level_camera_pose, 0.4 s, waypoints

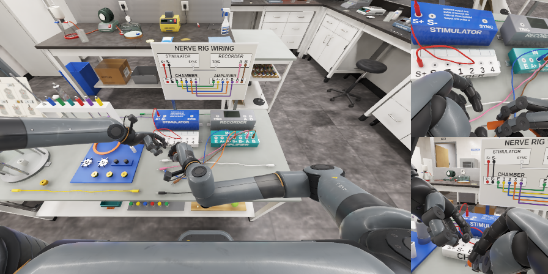R -139 510 302, -62 75 25, 5 -28 96, 0, tips 13 43 124, 24 47 122, 6 62 126, -14 43 56. L -177 509 322, 69 60 -41, -2 -55 -84, 11, tips 17 -27 108, 26 -64 109, 6 -44 75, -13 -40 66. Base. Head 0 52. Camera 662, 0 79 62, 100 0 0
R465627326438575525505472596000t500500500i500500500m500500500r500500500 L456627331569560459498445416011t500500500i500500500m500500500r500500500 B500500500 E500500

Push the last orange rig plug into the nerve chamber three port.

Rt506523491i500496498m500485494 L455627331568561459498446416009t500499500i500499500
